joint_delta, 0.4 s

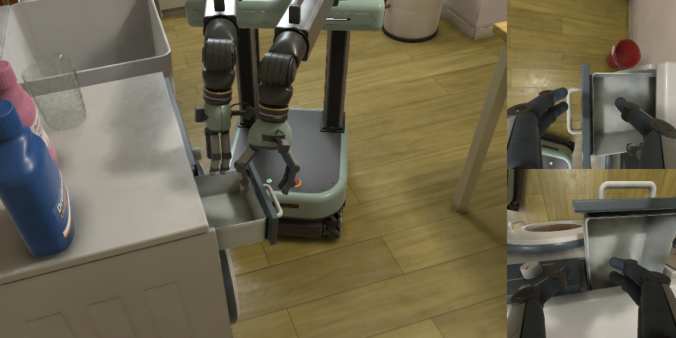R joints -10 91 230 -8 -79 -15, 744 -85 845, 22 -10 -97, 88 44 15, 51, tips 0 -35 145, 12 34 146, -12 34 146. L joints -9 90 266 2 -69 123, 816 39 849, 36 -9 -93, 36 -90 23, 68, tips 0 43 146, 12 -42 147, -12 -42 147. Torso joints 562. Camera 1557 167 1596, -72 -15 -68, -15 99 -5

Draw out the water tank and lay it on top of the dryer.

R501486499500514500490t500505500i500495500m500495500 L497487500497512508490t500495500i500505500m500505500
